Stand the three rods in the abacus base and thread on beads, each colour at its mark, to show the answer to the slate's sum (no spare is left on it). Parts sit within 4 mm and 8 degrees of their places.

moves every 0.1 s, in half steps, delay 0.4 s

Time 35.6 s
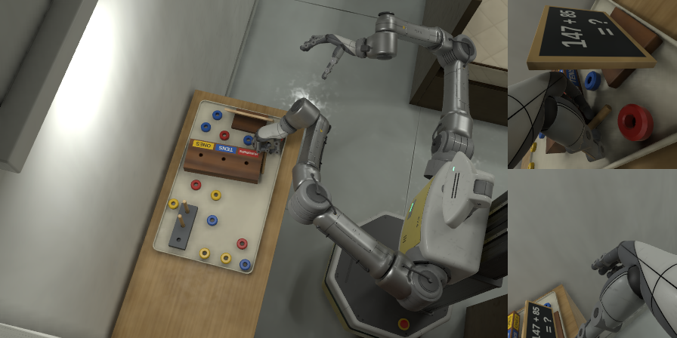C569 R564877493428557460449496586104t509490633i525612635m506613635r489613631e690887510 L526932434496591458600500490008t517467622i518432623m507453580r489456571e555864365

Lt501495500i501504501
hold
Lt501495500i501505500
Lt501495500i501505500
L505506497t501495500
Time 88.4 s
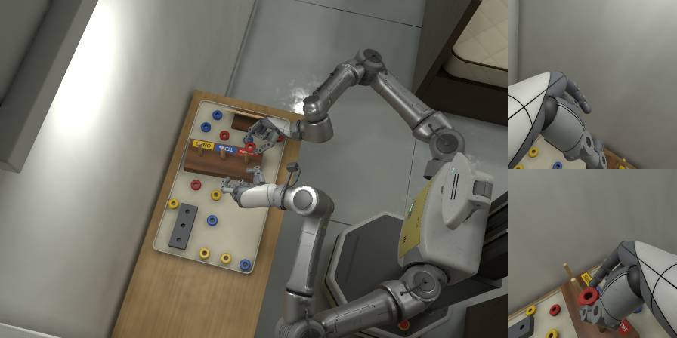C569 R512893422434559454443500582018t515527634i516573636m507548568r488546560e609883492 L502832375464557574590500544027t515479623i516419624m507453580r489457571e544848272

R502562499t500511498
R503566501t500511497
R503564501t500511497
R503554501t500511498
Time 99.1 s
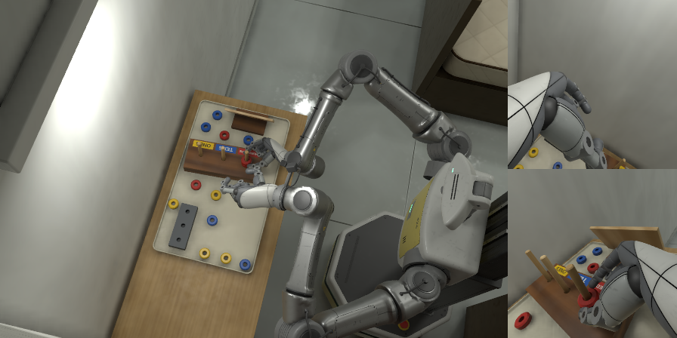C569 R512914421421559483479501598023t514523634i517576636m507549568r489547560e593840465 L502833375464557574590500544027t515479623i516419624m507453580r489457571e544848272

R509508407503510494500m500500502
R471520417500512493500r500499502
R437530446500512493500m500500501
R415532473501508495500
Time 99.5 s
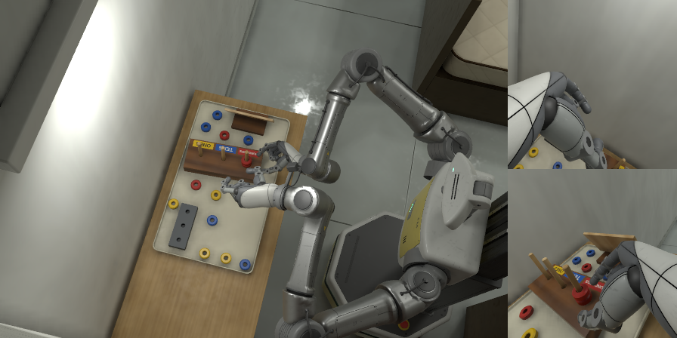C569 R523908413422560485482501598028t514520634i517580635m507547578r489545568e592835461 L503832375464557574590500544027t515479623i516419624m507453580r489457571e544848272

R409530490500506496500
R414528494501506497500
R431522496499504498500
R452516497500502500500
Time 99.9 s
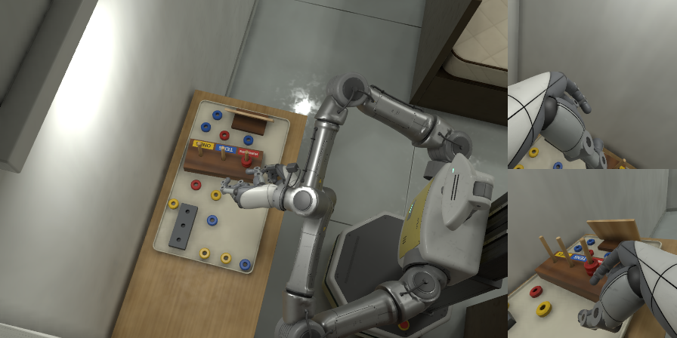C569 R518912396424565493491500600027t514521634i517581635m507547580r489543571e582840443 L502832374464557574590500544027t515479623i516419624m507453580r489457571e544848272

R476506502
hold
hold
hold
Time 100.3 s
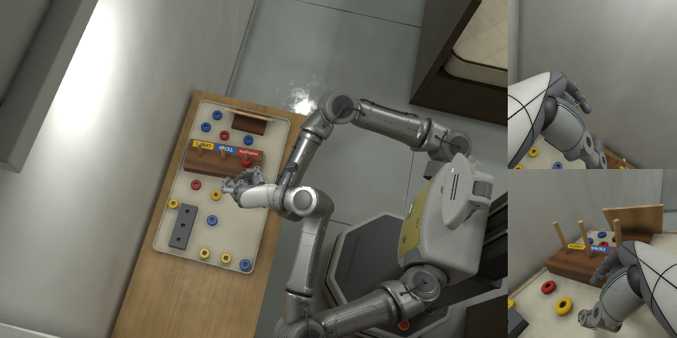C569 R500919394426567497496500600027t514521634i517581635m507547580r489543571e576849434 L502832375464557574590500544027t515479623i516419624m507453580r489457571e544848272

hold
hold
hold
hold
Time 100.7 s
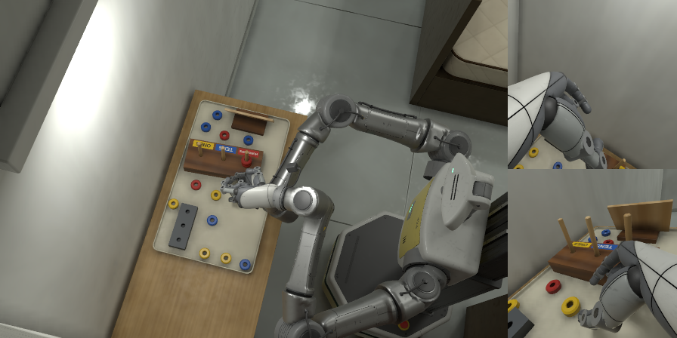C569 R497920394426567497496499600027t514521634i517581635m507547580r489543571e576851433 L503832375464557574590500544027t515479623i516419624m507453580r489457571e544848272

hold
R482508501
R463516500
R455524498497500499500
R457528497
R469528499
R484524500
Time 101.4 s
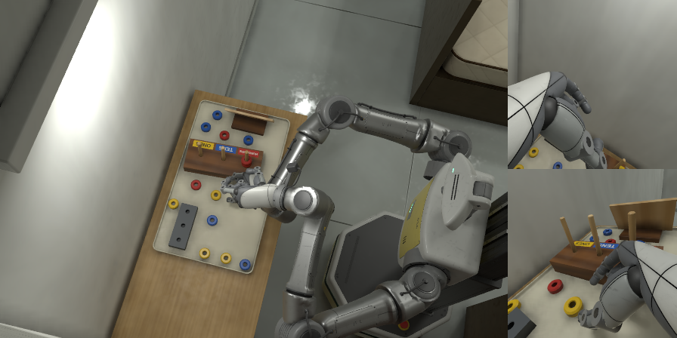C569 R494922394426567498496499600027t514521634i517581635m507547580r489543571e575852432 L503832374464557574590500544027t515479623i516419624m507453580r489457571e544848272

R493514500
hold
hold
hold
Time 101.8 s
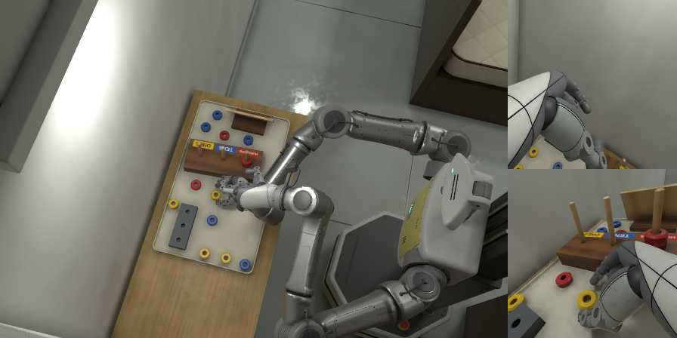C569 R485928393426567497496500600027t514521634i517581635m507547580r489543571e573859428 L502832374464557574590500544027t515479623i516419624m507453580r489457571e544848272

hold
Rt500502500
Rt501505500i500496500
hold
Rt501504500i500496500
Rt501504500i500496500
hold
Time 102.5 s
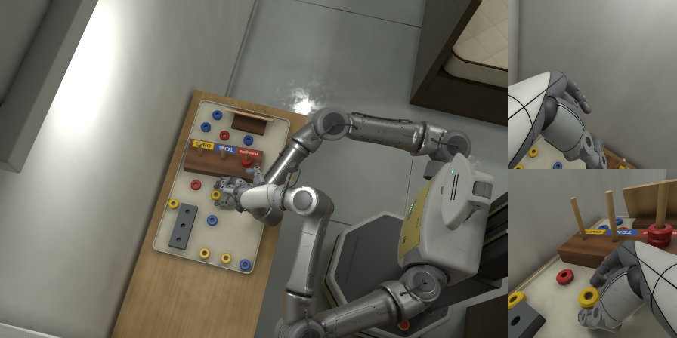C569 R484929393426567497496500600026t514522634i517580635m507547580r489543571e573860427 L503832375464557574590500544027t515479623i516419624m507453580r489457571e544848272

Rt501504500i500496500
Rt500502499i500498499
Rt500506499i500494499m500500498r500501498
Rt501511498i501490498m500500496r500500497
R503494501t501510498r500500497
R503474501t500511497i501489497m500500497r500500497
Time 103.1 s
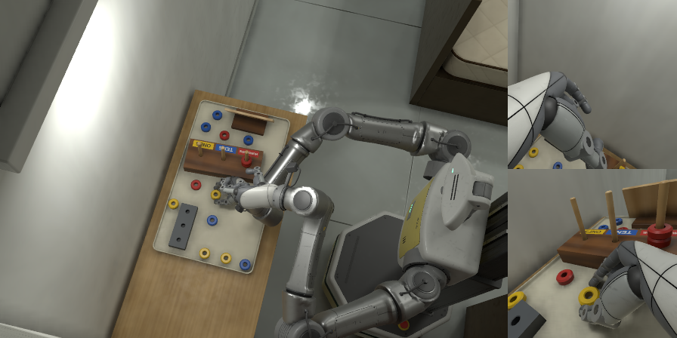C569 R484929393426567497496500600018t515527634i517575635m507547580r489543571e573860427 L503832374464557574590500544027t515479623i516419624m507453580r489457571e544848272

R504450502500498500500t501511497m500500497r500500497
R502424508500488500500t500511498m500500497r500500497
R499406514500478500500t500511498i501489498m500500497r500500497
R499398519500468500500t500512497m500500497r500501497
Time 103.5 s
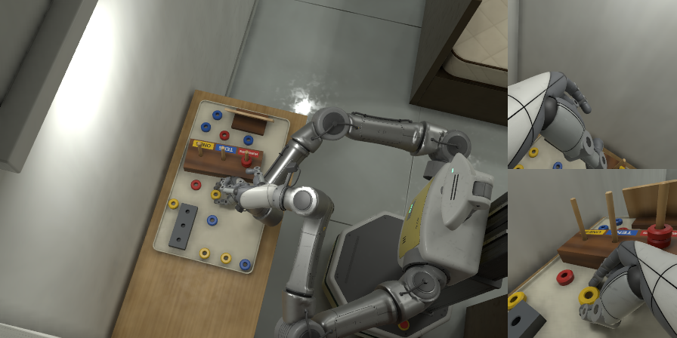C569 R485929393426567497496500600016t515529634i517574635m507547576r489543568e573860427 L502832375464557574590500544027t515479623i516419624m507453580r489457571e544848272

R499398522498464501500t501512497m500500497r500501497
R498406529498462501500t500511497m500500497r500501497
R495422540500462500500t500511497m500501497r500501498
R491446561500462500500t500511497r500501499
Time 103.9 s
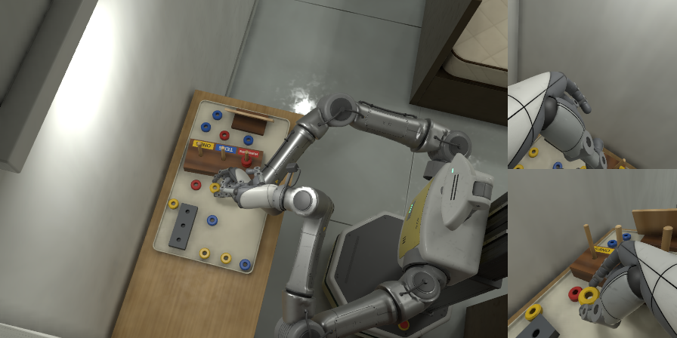C569 R484912395427567488484500599016t515528634i516574635m507547572r489544564e576850434 L503832374464557574590500544027t515479623i516419624m507453580r489457571e544848272

R486468580498462501500t500511497m500501499r500502499
R484488597498462501500t500511498
R482502605498462501500t500511498
R482508605498462501500t500511498
